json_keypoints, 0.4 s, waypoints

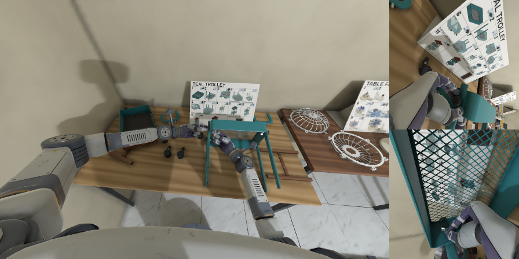R 578 -55 146, 29 84 45, 87 -5 -48, 0, tips 17 39 124, 17 52 126, 7 44 65, -10 43 57, -22 41 53. L 582 -12 162, 0 -100 2, -76 1 65, 26, tips 15 -26 124, 23 -67 125, 7 -67 125, -10 -40 66, -22 -40 58. Base. Head 5 49. Camera 128 6 678, 65 5 -76, 8 -100 0
{"right": {"points": [542.5, -156.3, 92.6, 569.1, -54.5, 151.2, 586.6, -55.5, 141.6], "thumb": [16.7, 38.8, 124.1], "index": [17.0, 52.4, 125.7], "middle": [6.8, 44.1, 65.4], "ring": [-9.8, 42.5, 57.5], "little": [-21.7, 40.8, 52.9]}, "left": {"points": [581.9, 107.9, 159.6, 564.6, -11.8, 176.7, 599.9, -12.3, 146.6], "thumb": [14.9, -25.8, 124.5], "index": [23.3, -67.1, 125.1], "middle": [6.6, -67.1, 125.4], "ring": [-10.0, -40.4, 65.6], "little": [-21.8, -39.9, 57.8]}, "base": [0.0, 0.0, 0.000], "head": [0.082, 0.859]}

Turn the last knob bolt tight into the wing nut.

{"right": {"points": [541.8, -155.8, 92.6, 568.4, -54.0, 151.1, 585.9, -55.0, 141.4], "thumb": [17.9, 45.7, 122.3], "index": [17.9, 45.2, 123.9], "middle": [6.8, 44.1, 65.3], "ring": [-9.9, 41.7, 58.0], "little": [-21.1, 41.0, 53.6]}, "left": {"points": [582.8, 107.0, 160.1, 579.9, -12.9, 183.5, 586.1, -13.0, 137.2], "thumb": [14.5, -24.5, 124.6], "index": [23.3, -67.6, 125.3], "middle": [6.6, -67.0, 125.4], "ring": [-10.0, -40.2, 65.2], "little": [-20.9, -38.9, 59.6]}, "base": [0.0, -0.5, 0.000], "head": [0.083, 0.859]}
